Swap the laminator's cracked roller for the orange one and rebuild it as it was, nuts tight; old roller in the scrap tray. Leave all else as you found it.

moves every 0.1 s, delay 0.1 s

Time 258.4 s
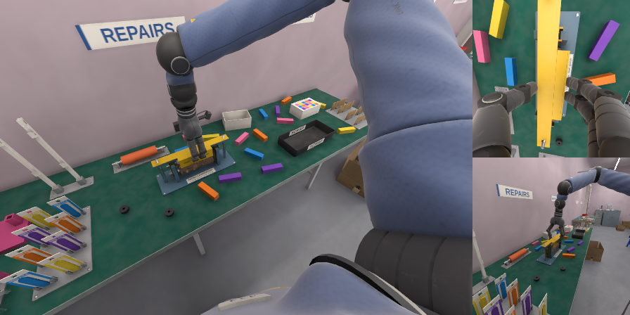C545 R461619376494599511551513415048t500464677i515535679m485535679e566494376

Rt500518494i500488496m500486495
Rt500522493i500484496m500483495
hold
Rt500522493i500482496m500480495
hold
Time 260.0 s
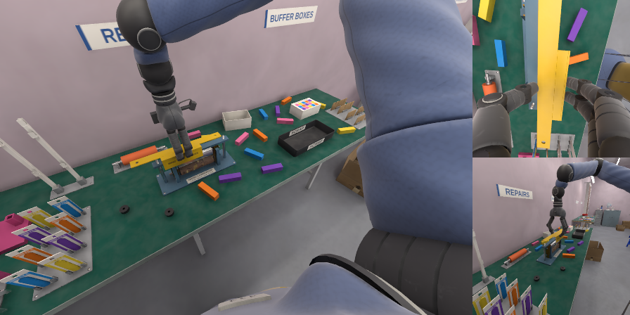C545 R452604354502600497552496415046t500465676i515534678m485534678e553484372

R472508432486500492500e447514504
R472512433486500492500e449520505
R475521440487500493500e452528507
R479531449489500494500e456535508
R485542463492501496500e464541510
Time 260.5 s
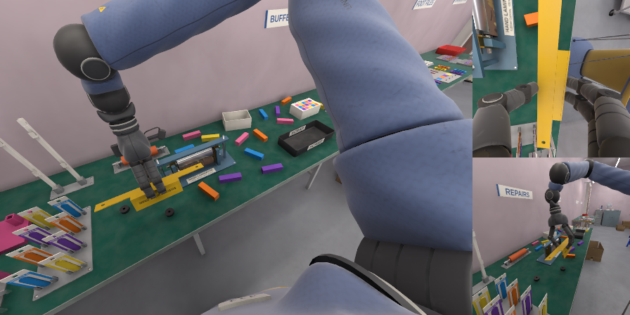C545 R440613322516596475550471418046t500465676i515534678m485534678e526494374

R490550476494501498500e473543511
R495552487
R499548494
R500536498
R500523499500500500500
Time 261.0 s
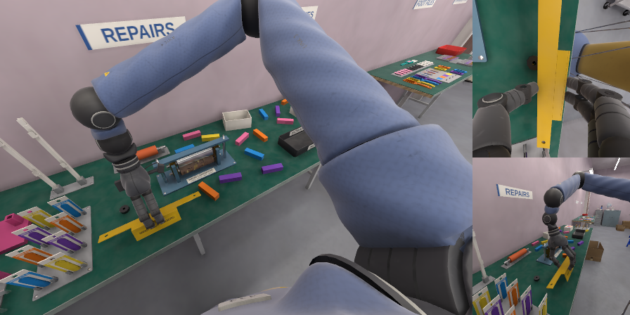C545 R437638315518594470548465420046t500465676i515534678m485534678e516513378

R499511499
hold
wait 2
R500499499
hold
hold
